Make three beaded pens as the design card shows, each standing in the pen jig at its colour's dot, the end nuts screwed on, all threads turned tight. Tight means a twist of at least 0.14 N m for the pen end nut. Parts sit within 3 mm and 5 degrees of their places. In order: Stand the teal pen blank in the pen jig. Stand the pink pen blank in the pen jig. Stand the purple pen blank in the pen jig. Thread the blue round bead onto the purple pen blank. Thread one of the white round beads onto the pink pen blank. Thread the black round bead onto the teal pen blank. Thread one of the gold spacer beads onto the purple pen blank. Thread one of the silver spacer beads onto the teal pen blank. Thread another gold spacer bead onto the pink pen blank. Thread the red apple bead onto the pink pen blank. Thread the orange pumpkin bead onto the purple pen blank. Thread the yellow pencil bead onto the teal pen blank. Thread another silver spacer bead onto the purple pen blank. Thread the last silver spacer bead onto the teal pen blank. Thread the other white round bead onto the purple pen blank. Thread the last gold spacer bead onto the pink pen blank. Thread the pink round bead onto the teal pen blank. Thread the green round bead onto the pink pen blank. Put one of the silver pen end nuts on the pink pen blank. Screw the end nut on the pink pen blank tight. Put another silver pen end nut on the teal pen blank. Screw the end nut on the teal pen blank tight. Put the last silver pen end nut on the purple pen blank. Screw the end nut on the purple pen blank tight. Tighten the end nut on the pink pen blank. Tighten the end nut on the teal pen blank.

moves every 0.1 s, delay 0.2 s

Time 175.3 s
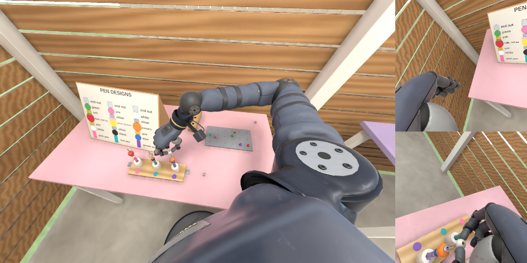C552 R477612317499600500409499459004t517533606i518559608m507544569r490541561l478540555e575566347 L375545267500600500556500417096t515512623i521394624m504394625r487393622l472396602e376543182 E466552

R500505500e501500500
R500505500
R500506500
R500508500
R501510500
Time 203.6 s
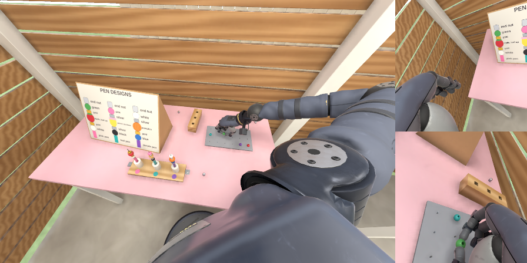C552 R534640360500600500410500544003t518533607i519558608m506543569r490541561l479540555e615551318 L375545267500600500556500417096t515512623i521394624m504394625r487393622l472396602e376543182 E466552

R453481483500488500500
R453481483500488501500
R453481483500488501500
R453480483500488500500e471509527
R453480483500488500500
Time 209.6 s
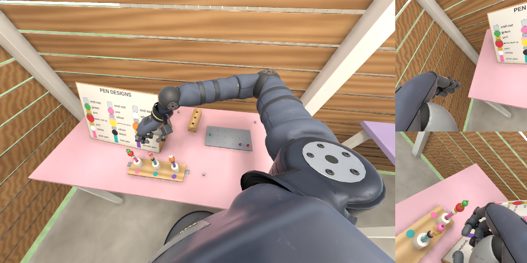C552 R461612330502600500401502488013t518527607i517567608m506543574r490540566l479539559e559561352 L375545267500600500556500417096t515512623i521394624m504394625r487393622l472396602e376543182 E466552

R526520545500514500500
R523521547500514500500e521500492
R521521548500514500500
R520520548500514500500
R520520548501515500500
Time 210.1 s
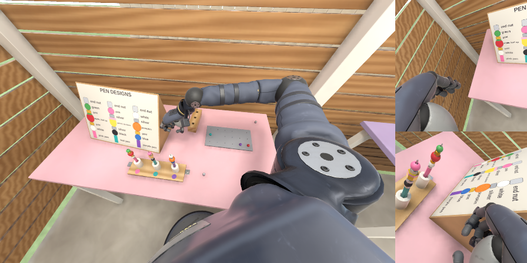C552 R477623352501600499401501516013t518527607i517567608m506543574r490540566l479539559e578563346 L375545267500600500556500417096t515512623i521394624m504394625r487393622l472396602e376543182 E466552

R520520548501515500500
R518521548501515500500
R515521550501515500500
R508520551501515500500e486506505
R499518551500516500500e477507508
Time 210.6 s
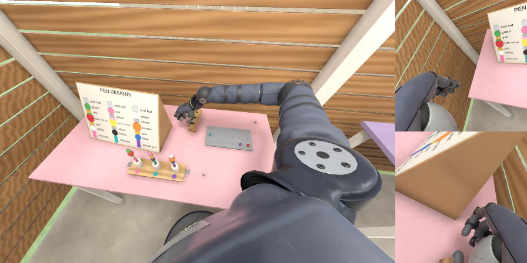C552 R487634379501600499409501542013t518527607i517567608m506543574r490540566l479539559e582565344 L375544267500600500556500417096t515512623i521394624m504394625r487393622l472396602e376543182 E466552

R489516551501516500500e467510510
R480515550501516501500e458513510
R474513546501516501500e451512509
R470510542501514500500
R472507534502511500500
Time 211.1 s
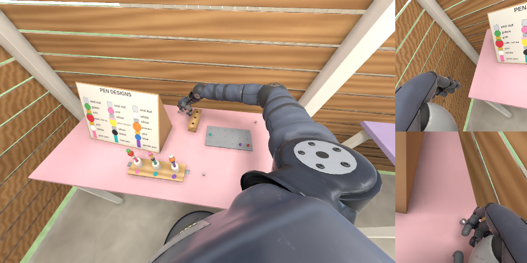C552 R482644408500600499427501569013t518527607i517567608m506543574r490540566l479539559e563572349 L375545267500600500556500417096t515512623i521394624m504394625r487393622l472396602e376543182 E466552

R478505523502508500500
R487502513501505500500
R494500505
hold
hold
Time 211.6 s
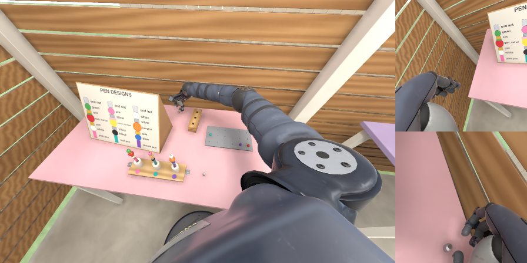C552 R473647419500600499437500577013t518527607i517567608m506543574r490540566l479539559e546575350 L375545267500600500556500417096t515512623i521394624m504394625r487393622l472396602e376543182 E466552

hold
R499509500
R499518499
R499520498
R500515500
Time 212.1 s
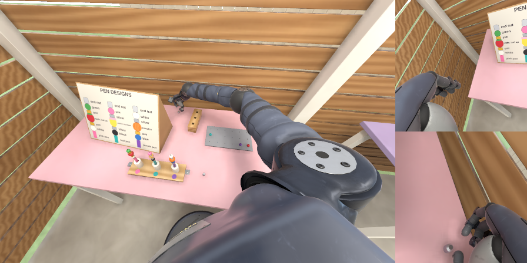C552 R473649419500600500437500577013t518527607i517567608m506543574r490540566l479539559e545576349 L375545267500600500556500417096t515512623i521394624m504394625r487393622l472396602e376543182 E466552

R500510500
R500506500
R500503500
hold
hold
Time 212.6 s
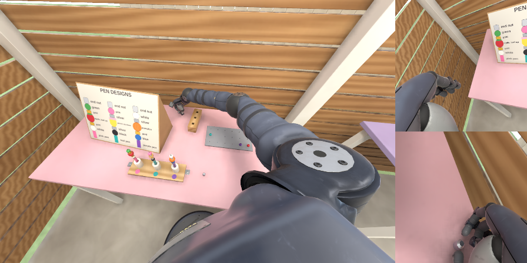C552 R473656419500600500437500577013t518527607i517567608m506543574r490540566l479539559e542580348 L375545267500600500556500417096t515512623i521394624m504394625r487393622l472396602e376543182 E466552

hold
Rt500505500i500495500
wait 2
Ri501495500
Rt500501500i501495500
Rt500501500i501495500
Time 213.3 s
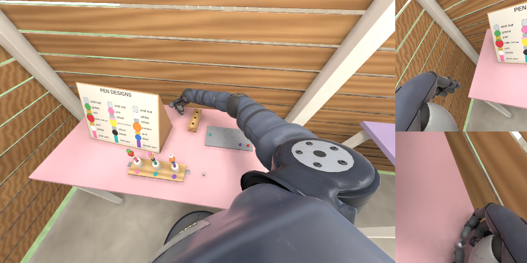C552 R472656419500600500437500577007t518531607i518563608m506543574r490540566l479539559e542580348 L375545267500600500556500417096t515512623i521394624m504394625r487393622l472396602e376543182 E466552

Rt500503500i500495500
Rt500499499i500499499
Rt500502498i500498498m500500499r500500499
Rt501504497i501496497m500500497r500500497l501500498
Rt501506497i501495497
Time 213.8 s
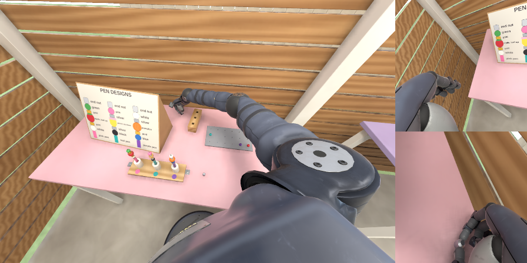C552 R472656419500600500437500577003t517532607i518558608m506543574r490540566l479539559e542580348 L375545267500600500556500417096t515512623i521394624m504394625r487393622l472396602e376543182 E466552

Ri501495498m500500497r500500497l501501497
R500495500t500505498i501494498m500500497r500500497
R500486500m500500497l500500498
R502476498m500500497r500500497l500500498
R504469496e520481507
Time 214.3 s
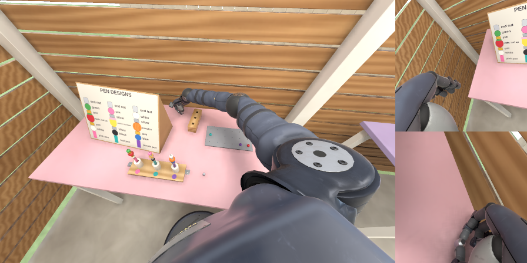C552 R472655419500600500437500577001t518534605i519558607m506543570r491540562l479540556e542580348 L375545267500600500556500417096t515512623i521394624m504394625r487393622l472396602e376543182 E466552

R512472486500498500500i501494497m500500497r500500497l500501498
R523481473500496500500
R530489462499494500500m500500497r499501498l500501498
R532491456499493500500
R527490452499492500500
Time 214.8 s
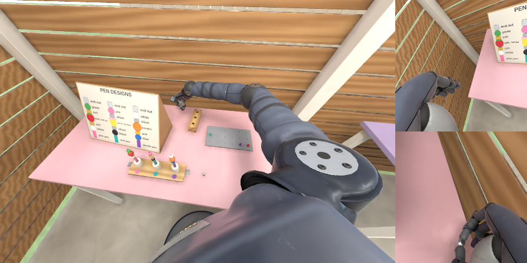C552 R479642411500600501434499575001t518534606i518557608m507543566r491540558l479540553e563571349 L375545267500600500556500417096t515512623i521394624m504394625r487393622l472396602e376543182 E466552

R517488449499491500500m500501498r500501499l500501499e540488489
R506486447499492500500e529489491
R496485447499492500500e518492494
R488484448499492500500t500504498m500501500r500501499l500500499
R483484449499493499500
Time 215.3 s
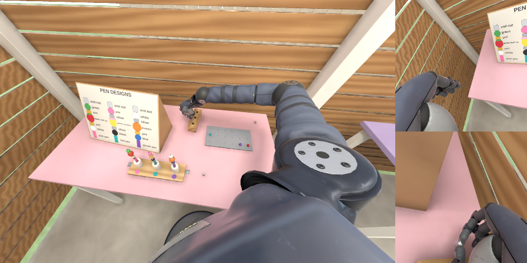C552 R488635385499600501424499565002t518534606i518557608m507544563r490542557l478542552e582566344 L375545267500600500556500417096t515512623i521394624m504394625r487393622l472396602e376543182 E466552

R480483450499493499500
R478483451499493500500
R478483451499493500500
R478484451500493500500
R476483452500493500500e475501509
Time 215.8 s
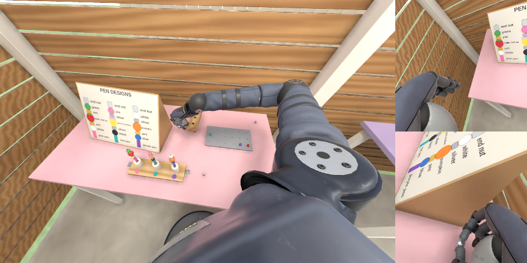C552 R479626358500600500416500554002t518534606i518557608m507545563r490542556l478542551e579566346 L375545267500600500556500417096t515512623i521394624m504394625r487393622l472396602e376543182 E466552

R473483455500493500500e468498511
R468484459499492500500
R462486464499492500500
R456486471500492500500
R451488479500492500500
